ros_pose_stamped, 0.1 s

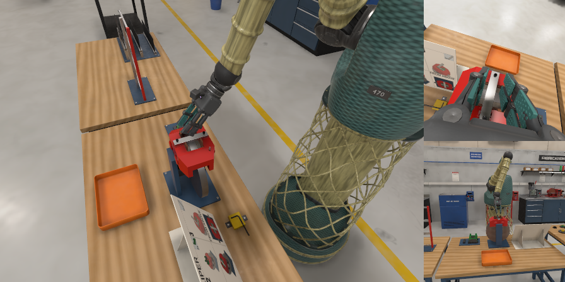R 603 -437 385, 59 -25 -77, -40 -92 -1, 34. Base. Camera 986 34 944, -51 -47 -72, -68 73 1
pose: {position: {x: 0.6032, y: -0.4368, z: 0.3854}, orientation: {x: 0.920, y: -0.192, z: 0.336, w: 0.064}}
gripper: {position: 0.0338}
base: {forward: 0.0000, left: 0.0000, turn_left: 0.000}

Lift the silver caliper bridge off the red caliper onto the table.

pose: {position: {x: 0.6013, y: -0.4395, z: 0.3781}, orientation: {x: 0.919, y: -0.192, z: 0.338, w: 0.070}}
base: {forward: -0.0001, left: 0.0000, turn_left: 0.000}
